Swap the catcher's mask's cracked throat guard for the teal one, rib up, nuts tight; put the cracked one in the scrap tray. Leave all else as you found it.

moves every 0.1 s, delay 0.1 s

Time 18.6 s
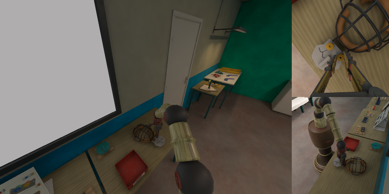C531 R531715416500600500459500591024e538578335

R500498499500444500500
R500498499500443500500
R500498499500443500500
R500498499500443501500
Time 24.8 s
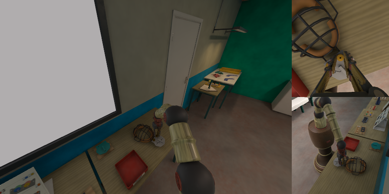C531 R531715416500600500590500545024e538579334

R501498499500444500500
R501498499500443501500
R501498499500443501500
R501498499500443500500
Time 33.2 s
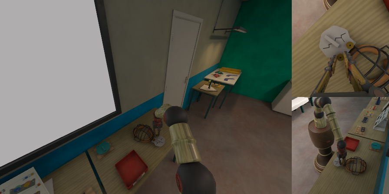C531 R531714416500600499401500488024e538579333

R500496499500478501500
R500497499500457501500
R501497499500446501500
R500497499500444501500
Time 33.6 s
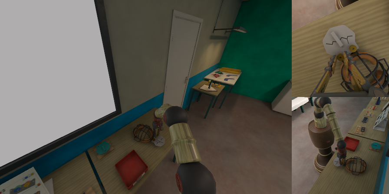C531 R531714416500600499414500450024e538579333

R500496499500443501500
R500496499500443501500
R500496499500443501500
R501497499501444500500
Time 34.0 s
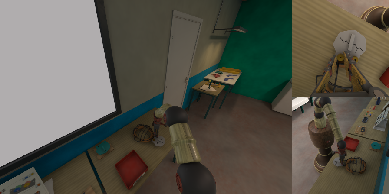C531 R531714416500600499478499403024e538579333

R501497499501444500500
R500497498500443500500
R500496499500443500500
R500497499500443501500
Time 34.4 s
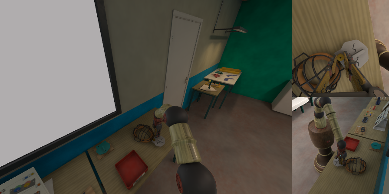C531 R531714416501600500555499417024e538579333

R500497499500443501500
R501497499500447501500
R500496499501466501500
R500496499
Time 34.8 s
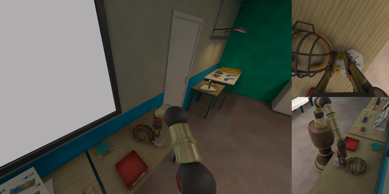C531 R531714416501600500598499478024e538579333

hold
R500497499500500500500
hold
hold
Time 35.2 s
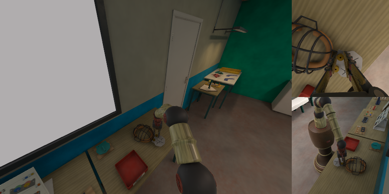C531 R531714416501600500599499483024e538579333

R501498499500500500513
R501500499
Re499501507
hold
R500499499500500500500
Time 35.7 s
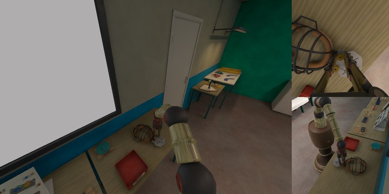C531 R531714416500600500599500483028e538579333

hold
hold
hold
R500498498500523500500
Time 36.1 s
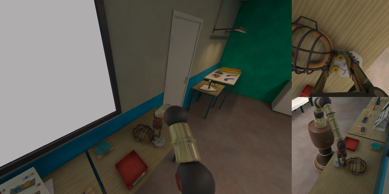C531 R531714416500600500599500483037e538579334

R500497498500546500500
R500496499500556500500
R500496499500557500500
R501496499500557499500
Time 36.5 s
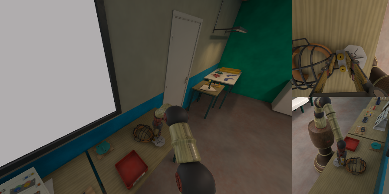C531 R531714416500600500571500429037e538579334

R501496499500557499500
R500497499500557500500
R500498499500557500500
R501498499500557500500
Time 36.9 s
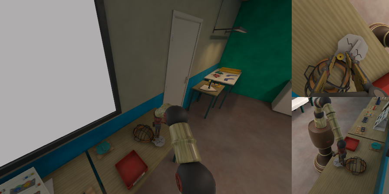C531 R531713416500600500496500400037e538578333

R500498499500557500500
R500498499500557500500
R500499498500557499500
R500498499500557499500
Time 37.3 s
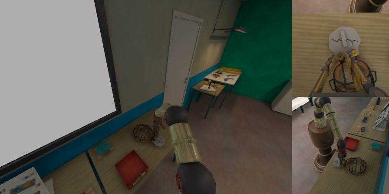C531 R531713416500600500424500435037e538578333

R500498499500557500500
R501498499500557500500
R501499498500558500500
R501499499500558500500
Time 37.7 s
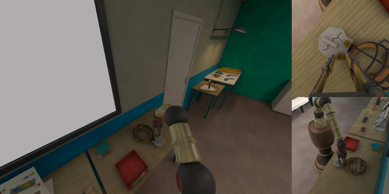C531 R531713416500600499401500511037e538578333

R500498499500557500500
R500498499500557500500
R500498499500557500500
R501498499500557500500
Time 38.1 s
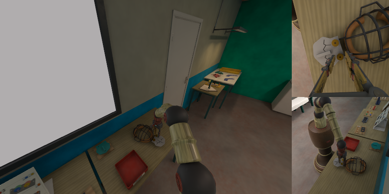C531 R531713416500600500441500581037e538578333

R500498499500557500500
R500499499500557500500
R500500499500557499500
R501501499500557499500
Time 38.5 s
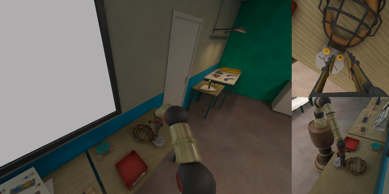C531 R531713416499600500519500598037e538578333

R500501499500557500484
R500501499501557500500
R500500499501553500500
R500499498500534500500
